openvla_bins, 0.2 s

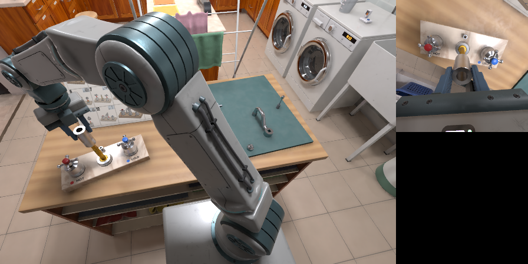R -364 0 574, 0 60 80, 74 -54 41, 35. Base. Camera 681, 0 -59 -80

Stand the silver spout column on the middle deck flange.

128 130 131 128 128 128 59 128 128 128
